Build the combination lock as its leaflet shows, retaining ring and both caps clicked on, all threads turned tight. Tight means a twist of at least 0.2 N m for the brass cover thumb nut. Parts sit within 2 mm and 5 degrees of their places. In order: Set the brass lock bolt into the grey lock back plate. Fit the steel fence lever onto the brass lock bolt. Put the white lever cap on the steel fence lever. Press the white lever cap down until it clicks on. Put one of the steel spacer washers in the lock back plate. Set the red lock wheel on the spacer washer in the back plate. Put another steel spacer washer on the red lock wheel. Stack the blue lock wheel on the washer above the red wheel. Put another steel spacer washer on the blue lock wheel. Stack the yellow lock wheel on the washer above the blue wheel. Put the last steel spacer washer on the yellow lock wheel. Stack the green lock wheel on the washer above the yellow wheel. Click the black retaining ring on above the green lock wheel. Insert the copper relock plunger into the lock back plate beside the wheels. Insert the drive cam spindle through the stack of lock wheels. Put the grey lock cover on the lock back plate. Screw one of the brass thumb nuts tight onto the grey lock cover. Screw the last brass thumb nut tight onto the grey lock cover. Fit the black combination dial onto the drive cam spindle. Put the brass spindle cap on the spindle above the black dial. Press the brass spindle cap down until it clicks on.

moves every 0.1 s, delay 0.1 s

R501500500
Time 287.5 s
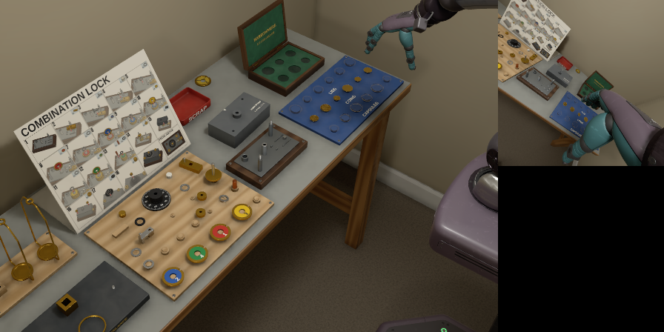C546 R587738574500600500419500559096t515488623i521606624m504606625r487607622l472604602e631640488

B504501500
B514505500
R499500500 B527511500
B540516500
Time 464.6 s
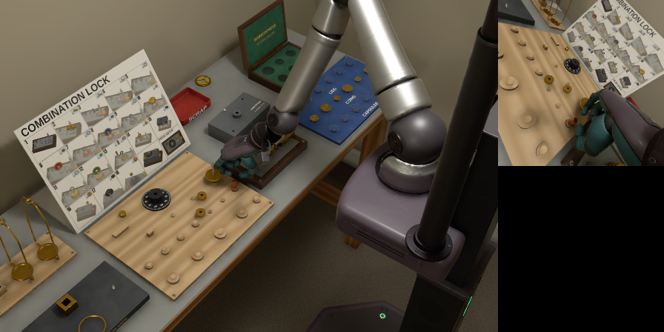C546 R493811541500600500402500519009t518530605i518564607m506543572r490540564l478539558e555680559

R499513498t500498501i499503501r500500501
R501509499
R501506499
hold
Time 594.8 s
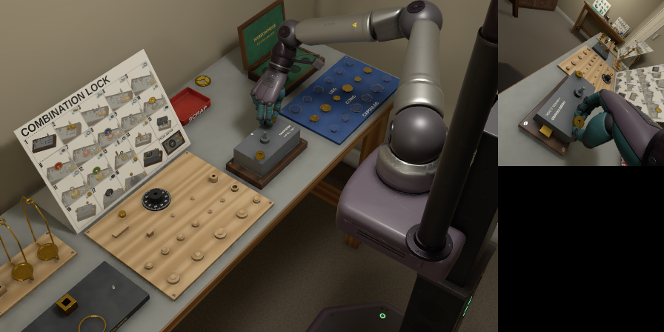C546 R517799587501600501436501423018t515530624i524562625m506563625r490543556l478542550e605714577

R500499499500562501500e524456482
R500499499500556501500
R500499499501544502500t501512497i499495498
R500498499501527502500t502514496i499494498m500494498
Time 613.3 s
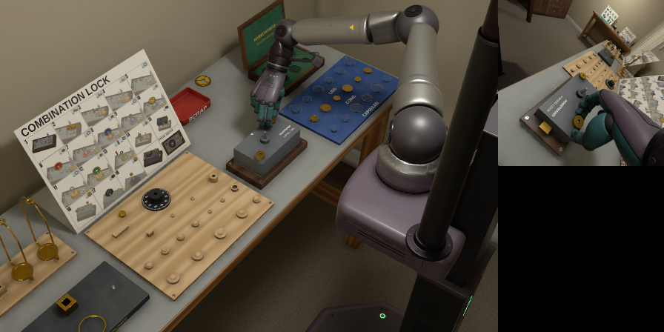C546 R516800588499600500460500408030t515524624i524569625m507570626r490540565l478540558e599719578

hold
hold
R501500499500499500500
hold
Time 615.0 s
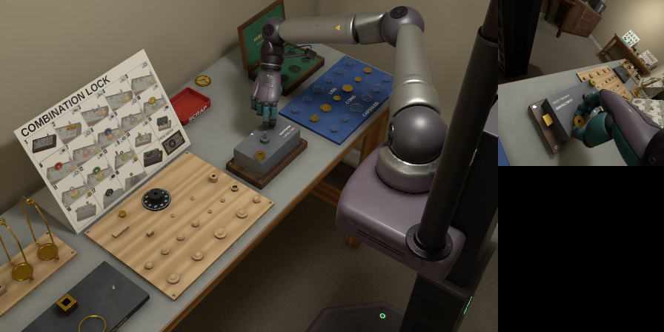C546 R517800588500600500481500402017t515531624i524563625m506563625r490540561l479540556e593720579

R500499499500507500500t502523492l500500498
R501499499500510500500m499490496r500501497l500501498
R500499499500512500500t503524491l500501498
R500499499500512500500t503526490i498486495m499489495r500501498
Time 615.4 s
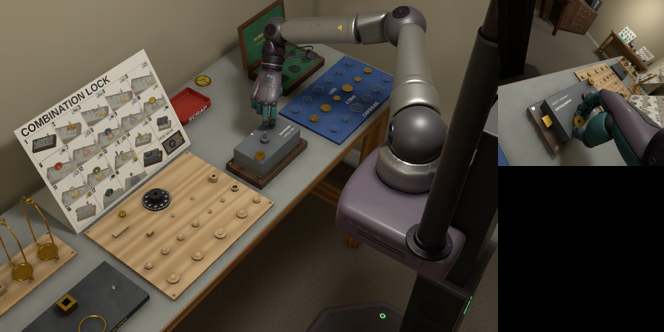C546 R517800588500600500475500403017t514531624i524562625m506563625r490540558l478540553e594720579

R500499499500512500500t505527489m500488494r500501499l500501499
R500499499500512500500t505528489i497485495m500487494l500501499
R500499499501513500500t506528489i497486495r500501499
R500499499501513500500r500501499
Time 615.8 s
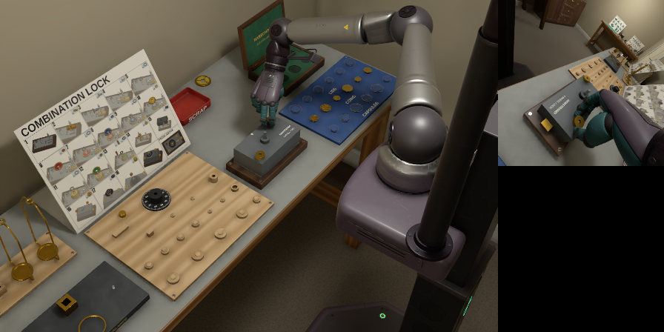C546 R517800588500600499462500408016t512531624i524562625m507563625r490542557l478542551e598719578

R500499499501513501500
R500499499500512501500
R500499499500512500500t509527489
R500499499500512500500
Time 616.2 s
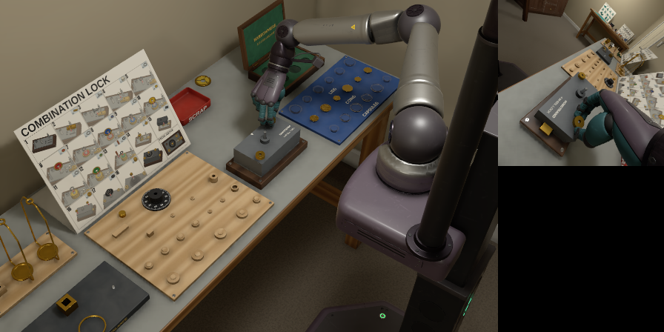C546 R517800587500600500449500414016t510531624i524561625m507563625r490543556l478542551e602718578

R500499499500512500500
R500499499500513500500t511527490
R500499499500513500500
R500499499500513500500t512526490
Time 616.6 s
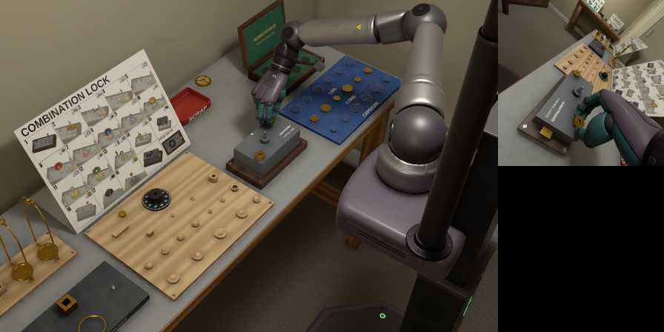C546 R517800587500600500438500422015t510532623i525561625m507563625r490543556l478542551e605717577

R500499499501512500500
R500499499501512500500t513525490i497487495
R500499499501512501500
R500499499500513501500
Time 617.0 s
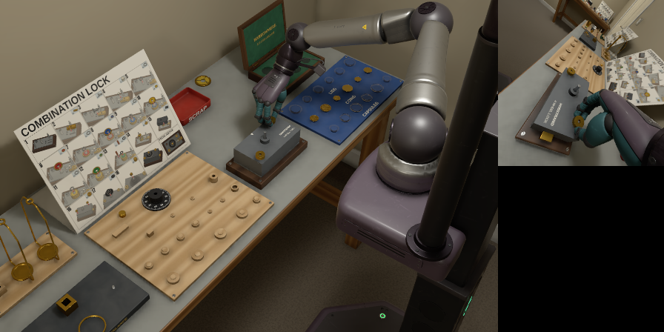C546 R517800587500600500428500431015t510532623i525561625m507563625r490543556l478542551e608715576

R500499499500513500500t514525491m499488495
R500499499500513500500
R500499499500512500500t515525491e508497497
R500499499500509500500
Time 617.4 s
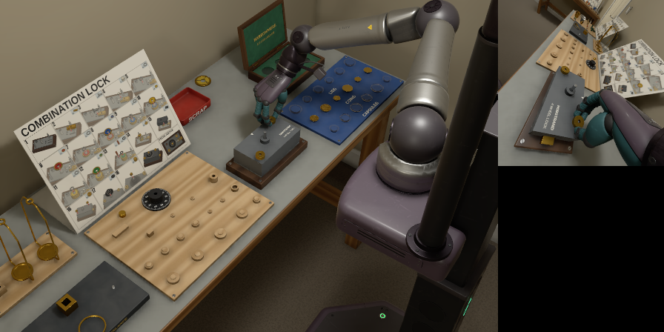C546 R517800587500600500419500442015t511532624i525561625m507563625r490543556l478542551e611713575

Rt515524490
hold
hold
Rt514526490
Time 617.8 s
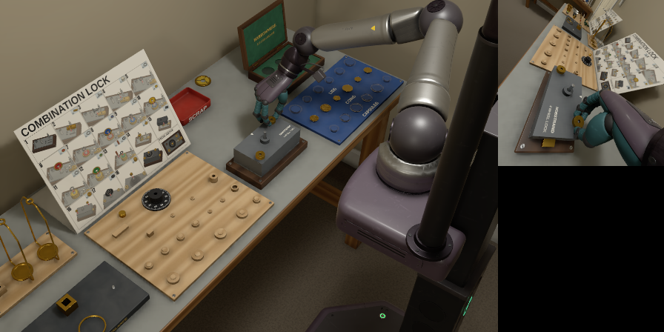C546 R517800587500600500415500448016t512531624i525561625m506563625r490543556l478542551e613713574

R500499499t508528489i496486495m499487494
R500499499501503500500t505527489m499486494
R500499501501507500500t495520492i497487495m499486494
R502498503501511500500t490509496i498489496m500489496
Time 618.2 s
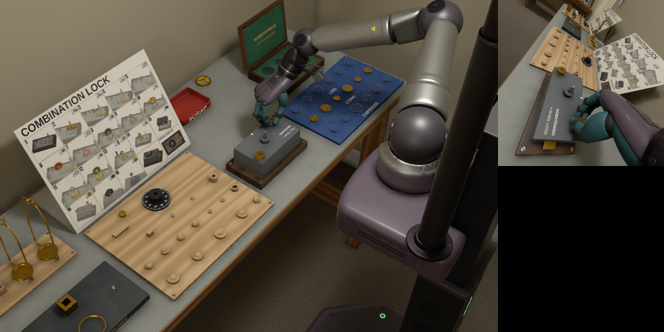C546 R516800586500600499414500448000t529548618i523557624m505560624r490543556l478542551e613712574

R502498503501513500500t489506499i499491497m500491497
R502498504501514500500t490504499i499492497m501492497
R502499504501514500500t489501500i499494498m500493497
R503499504500514500500t489497502i499496499m500495498
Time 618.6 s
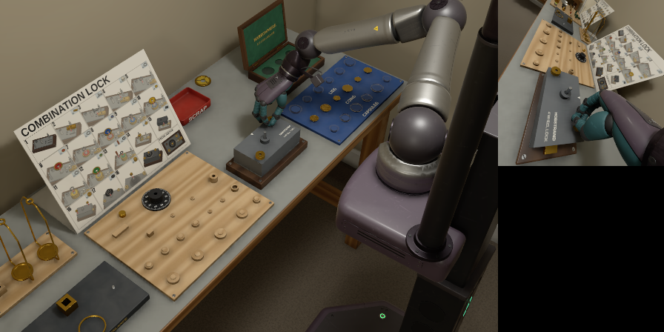C546 R516800586500600500408500460000t528549619i524556624m506560625r490543556l478542551e614709573

R503499504500514500500t488494503i499498500m500497499
R503500504501512500500t488492503i500499500m500498499
R503500504t488490503r500500501l501500501
Rt488490503i500500499m500498499r500500502l501499502
